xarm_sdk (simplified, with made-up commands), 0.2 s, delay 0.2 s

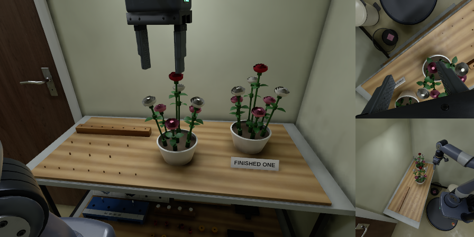R 286 -223 386, 0 1 -100, 50 87 1, 70. Base. Camera -108 -255 477, 88 1 -48, -1 -100 -4
arm.set_servo_cartesian([285.9, -222.5, 386.1, 179.6, 0.0, 150.1])
arm.set_gripper_position(542)
base.move(0.0, 0.0, 0.0)

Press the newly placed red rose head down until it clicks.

finish()
